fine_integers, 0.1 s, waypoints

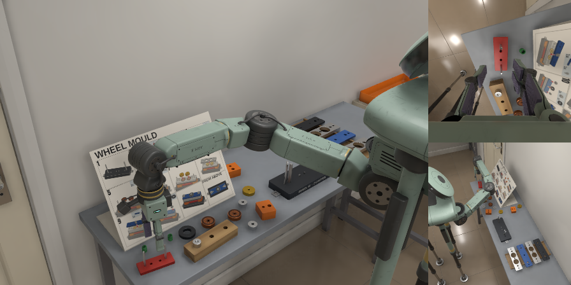R 517 526 103, 0 -1 -100, 98 -18 0, 52. Base. Camera -230 863 865, 71 -50 -50, -57 -82 0
51722,52590,10324,24020,20120,-129,5187,0,0,0

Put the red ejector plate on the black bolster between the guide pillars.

51943,53157,9224,23749,20522,-34,5188,3,-3,-1
